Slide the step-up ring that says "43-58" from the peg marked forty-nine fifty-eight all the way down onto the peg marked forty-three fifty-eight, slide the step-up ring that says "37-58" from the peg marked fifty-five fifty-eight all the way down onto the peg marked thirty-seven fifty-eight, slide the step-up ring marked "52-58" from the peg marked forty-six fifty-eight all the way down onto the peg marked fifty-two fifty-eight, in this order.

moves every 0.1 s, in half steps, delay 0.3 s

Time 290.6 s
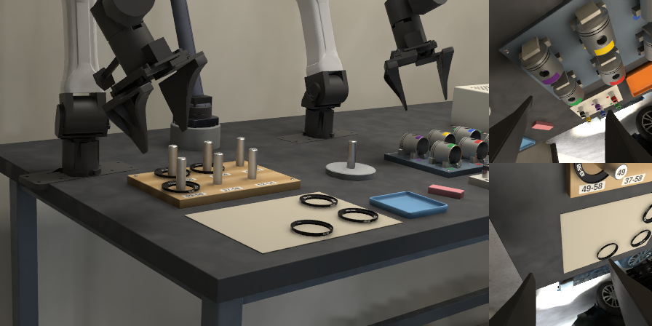C514 R474560528553584484567471568075 L590560636529587461594467496075

hold
R497502514501498504500
R495504534504496513500
R495504566505490524500
R494504603507484538500
R496500630505478546500
R499496647500472553500
R500492651495470554500
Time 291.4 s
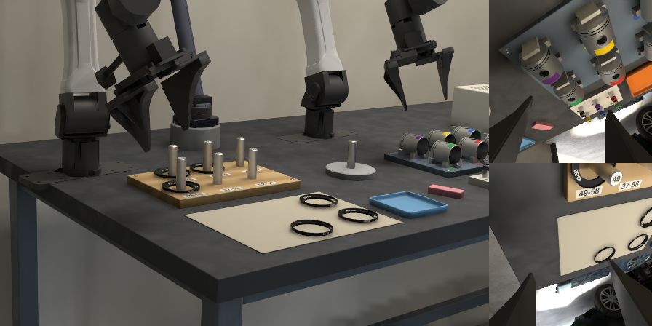C514 R475559531551585485565473571075 L590560636529587461594467496075

R501492645492470551500
R501492627489472545500
R501494606488476538500
R502496582490480531500
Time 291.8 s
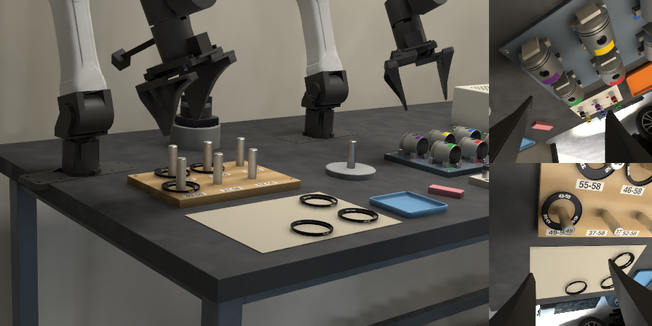C514 R480558555534594494551486585075 L590560635529587461594467496075

R501496557492486521500
R499496535495492513500
R496498518496498509500
hold
